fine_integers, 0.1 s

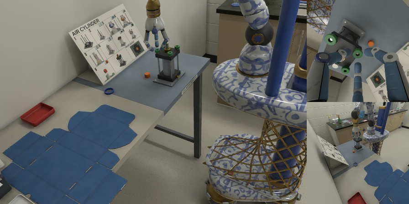R 467 173 1003, 0 0 -100, 100 7 0, 34, tips 0 -25 146, 22 12 147, -22 13 147. Base. Camera -215 1106 1580, 49 -62 -61, -82 -56 -10
46746,17252,100327,-21433,-22890,-6,3430,0,-2528,14635,2165,1221,14656,-2194,1261,14666,0,0,0

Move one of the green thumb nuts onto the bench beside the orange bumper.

46621,17210,99003,-21428,-22896,-3,3407,0,-2569,14655,2201,1230,14667,-2172,1309,14686,8,3,0
